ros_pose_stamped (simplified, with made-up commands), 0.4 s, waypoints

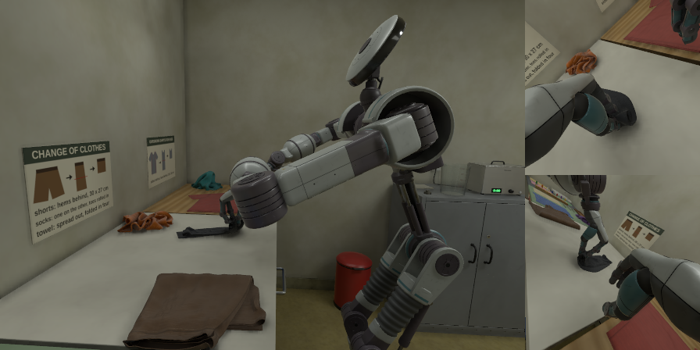R 550 -343 945, 24 25 -94, 67 65 34, 46, tips 22 25 153, 30 91 154, 6 91 154. L 603 -112 895, -9 2 -100, -95 31 9, 2, tips 21 -42 155, 31 -64 155, 7 -64 154. Base. Camera 429 1073 1291, 5 -99 -16, -100 -5 2
right_pose: {position: {x: 0.5497, y: -0.3429, z: 0.9452}, orientation: {x: 0.382, y: 0.907, z: 0.163, w: 0.064}}
right_gripper: {position: 0.0457}
right_thumb: {thumb_x: 0.0216, thumb_y: 0.0249, thumb_z: 0.1530}
right_index: {index_x: 0.0298, index_y: 0.0908, index_z: 0.1542}
right_middle: {middle_x: 0.0059, middle_y: 0.0911, middle_z: 0.1544}
left_pose: {position: {x: 0.6029, y: -0.1122, z: 0.8946}, orientation: {x: 0.586, y: -0.809, z: -0.036, w: 0.029}}
left_gripper: {position: 0.0020}
left_thumb: {thumb_x: 0.0214, thumb_y: -0.0415, thumb_z: 0.1547}
left_index: {index_x: 0.0307, index_y: -0.0639, index_z: 0.1554}
left_middle: {middle_x: 0.0066, middle_y: -0.0639, middle_z: 0.1537}
base: {forward: 0.0000, left: 0.0000, turn_left: 0.000}

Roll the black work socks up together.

right_pose: {position: {x: 0.5496, y: -0.3427, z: 0.9449}, orientation: {x: 0.382, y: 0.907, z: 0.163, w: 0.064}}
right_gripper: {position: 0.0453}
right_thumb: {thumb_x: 0.0216, thumb_y: 0.0252, thumb_z: 0.1529}
right_index: {index_x: 0.0295, index_y: 0.0916, index_z: 0.1542}
right_middle: {middle_x: 0.0060, middle_y: 0.0914, middle_z: 0.1543}
left_pose: {position: {x: 0.6092, y: -0.1140, z: 0.9136}, orientation: {x: 0.598, y: -0.779, z: -0.146, w: 0.117}}
left_gripper: {position: 0.0000}
left_thumb: {thumb_x: 0.0264, thumb_y: -0.0840, thumb_z: 0.1360}
left_index: {index_x: 0.0278, index_y: -0.0368, index_z: 0.1422}
left_middle: {middle_x: 0.0066, middle_y: -0.0531, middle_z: 0.1476}
base: {forward: 0.0000, left: 0.0001, turn_left: 0.000}
